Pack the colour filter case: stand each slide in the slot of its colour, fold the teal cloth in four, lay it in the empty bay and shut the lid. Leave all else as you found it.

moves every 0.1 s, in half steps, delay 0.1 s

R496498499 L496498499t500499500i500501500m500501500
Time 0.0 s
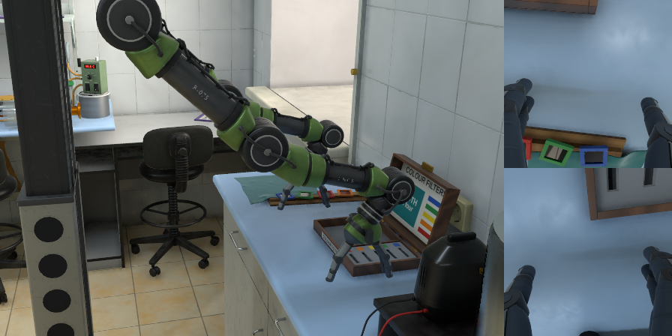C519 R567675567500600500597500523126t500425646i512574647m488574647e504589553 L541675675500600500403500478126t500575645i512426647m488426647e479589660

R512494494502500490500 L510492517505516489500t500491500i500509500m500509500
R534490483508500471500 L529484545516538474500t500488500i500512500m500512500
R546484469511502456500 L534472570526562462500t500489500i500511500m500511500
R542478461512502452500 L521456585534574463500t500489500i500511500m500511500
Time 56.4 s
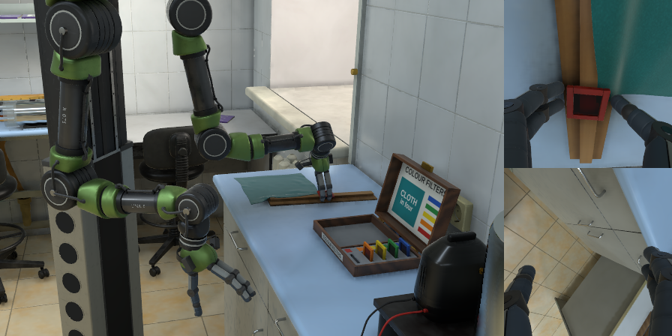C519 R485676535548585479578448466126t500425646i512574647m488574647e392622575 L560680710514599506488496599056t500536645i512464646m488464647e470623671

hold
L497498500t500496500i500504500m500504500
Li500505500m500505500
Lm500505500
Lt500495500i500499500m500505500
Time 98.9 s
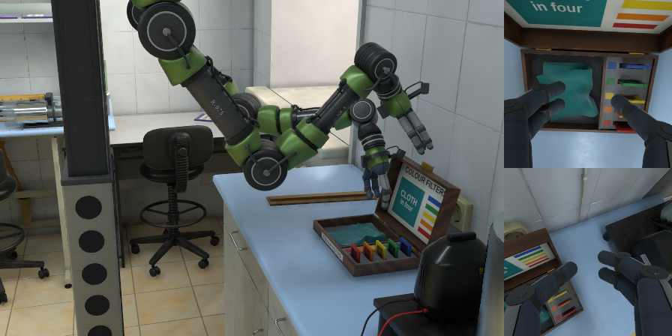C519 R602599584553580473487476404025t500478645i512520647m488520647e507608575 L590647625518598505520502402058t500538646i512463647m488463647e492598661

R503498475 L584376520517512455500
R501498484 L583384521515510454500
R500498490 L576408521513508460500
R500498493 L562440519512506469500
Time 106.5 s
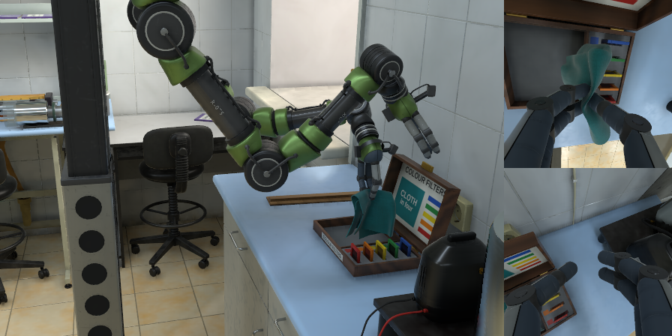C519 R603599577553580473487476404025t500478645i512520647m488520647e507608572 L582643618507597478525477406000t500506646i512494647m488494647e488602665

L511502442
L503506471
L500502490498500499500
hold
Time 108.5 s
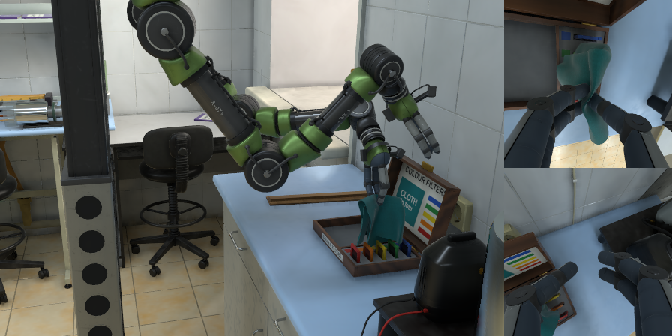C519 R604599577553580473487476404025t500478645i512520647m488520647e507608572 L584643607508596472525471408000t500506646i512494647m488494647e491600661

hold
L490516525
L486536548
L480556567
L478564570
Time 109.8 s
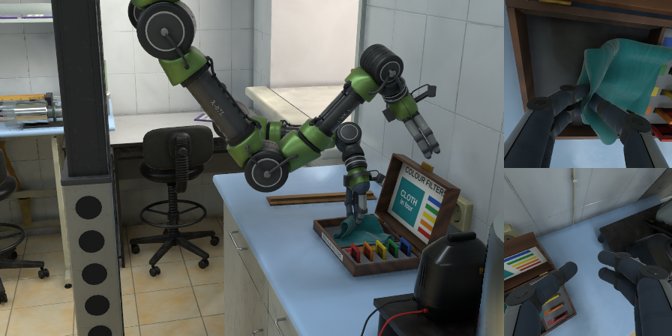C519 R604599577553580473487476404025t500478645i512520647m488520647e507608572 L576672638502600493526493404000t500506646i512494647m488494647e484606670

L487536540
L490524528506500502500
L493514517
hold
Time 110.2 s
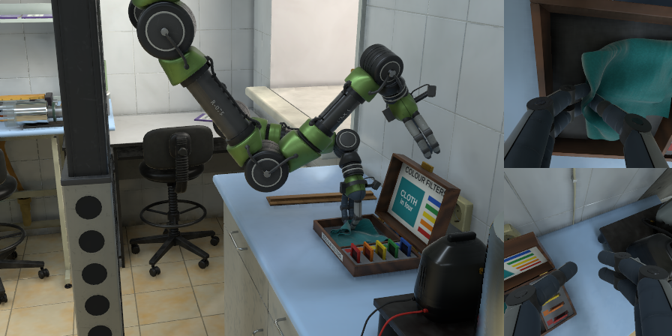C519 R604599577553580473487476404025t500478645i512520647m488520647e507608572 L574678645500600500526500403000t500506646i512494647m488494647e484606671

hold
hold
hold
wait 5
L495494504479500495500
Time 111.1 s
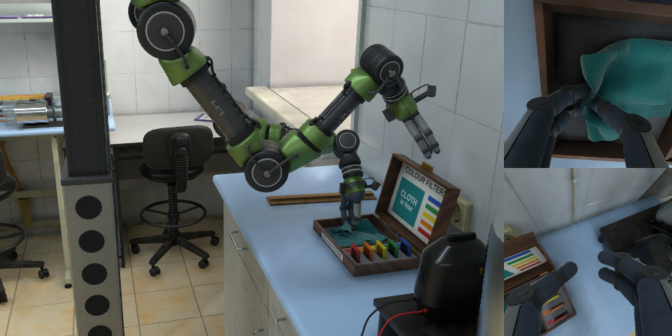C519 R604599577553580473487476404025t500478645i512520647m488520647e507608572 L574679645500600500526500403000t500506646i512494647m488494647e484607671

L494490508459500488500
L494486513443500484500
L495484514443500484500
L498486510459500488500t500486492i500511494m500511494
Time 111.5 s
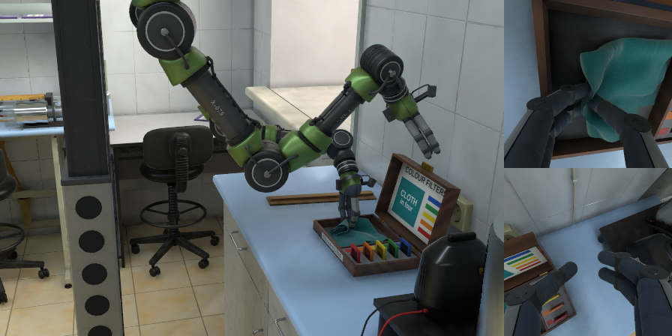C519 R604599577553580473487476404025t500478645i512520647m488520647e507608572 L574677645506597477525476406000t500506646i512494647m488494647e481609675

Lt500500497i500499498m500499498
L498494499t500510499i500491499m500491499
Lt500512500i500490500m500489500
Lt500511501i500490500m500490500
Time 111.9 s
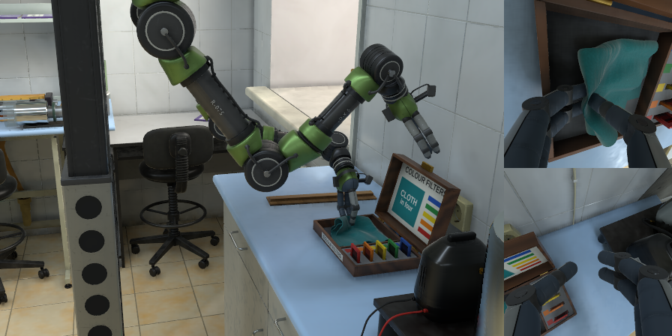C519 R604599577553580473487476404025t500478645i512520647m488520647e507608572 L574676646510593464524463410003t500510645i512490646m488490646e479610679

Lt500505500i500495500m500495500
Lt500501500i500499500m500499500
hold
hold
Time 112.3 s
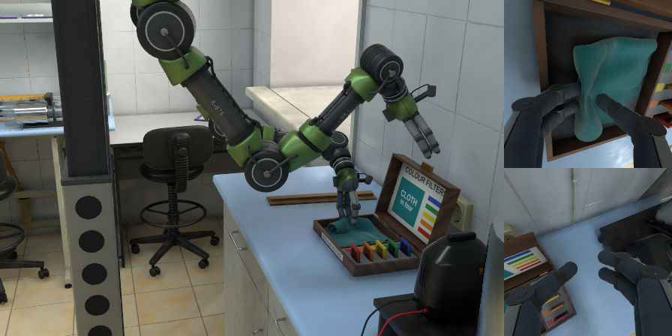C519 R604599577553580473487476404025t500478645i512520647m488520647e507608572 L574676646510593464524463410017t500518645i512484646m488484646e479610679

L496496502
L497494505
L494490508t500501500i500499500m500499500
L493480517
L490470525t500504500i500496500m500496500
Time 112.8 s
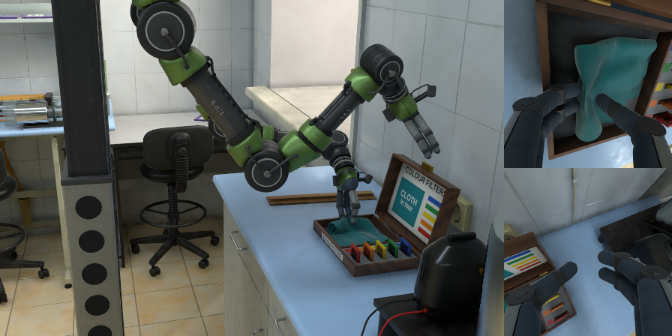C519 R604599577553580473487476404025t500478645i512520647m488520647e507608572 L573675647510593464524463410017t500518645i512484647m488484646e479610679

L491452530503500500500t500503500
L490440528508502499500t500504500i500496500m500496500
L502426501520520485500t500511500i500489500m500489500
L513424468531540470500t500518500i500481500m500481500
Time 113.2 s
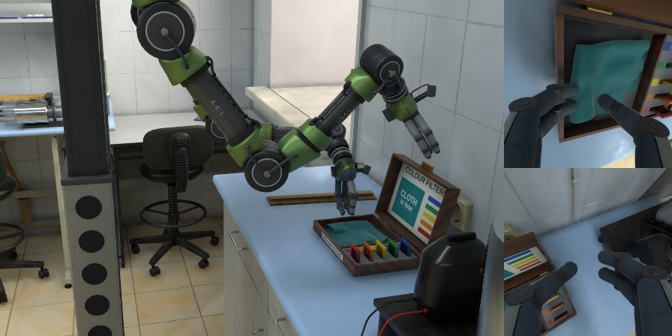C519 R604599577553580473487476404025t500478645i512520647m488520647e507608572 L572668651510593466524464410024t500521645i512480647m488480646e476612680

L529440430540558457500t500517500
L540466408543566452500
L541500404546568452500i500495500
L535526412548564453500
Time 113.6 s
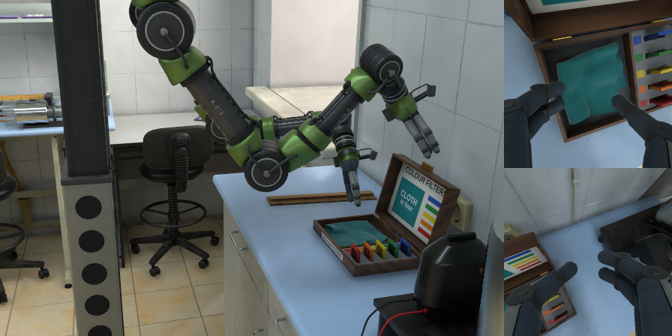C519 R603599577553580473487476404025t500478645i512520647m488520647e507608572 L577658642524595482489484402058t500539645i512463647m488463647e479610674

L522544434542554461500
L512546455533540470500
L504540476520524482500
L500530490509512491500
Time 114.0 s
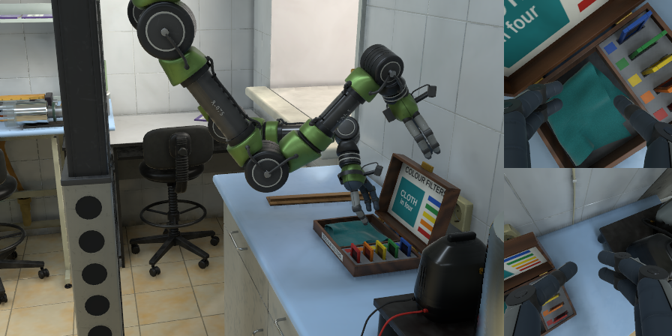C519 R604599577553580473487476404025t500478645i512520647m488520647e507608572 L583664630543590495456516412061t500540645i512462647m488462646e482608666

L498516499502504497500
hold
hold
hold
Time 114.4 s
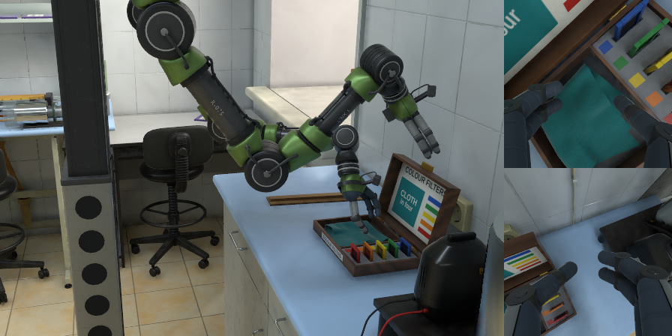C519 R604599577553580473487476404025t500478645i512520647m488520647e507608572 L583668628546589496452522415062t500540645i512462647m488462646e482608665

hold
L496520499
L497542498
L497554498
L497548498
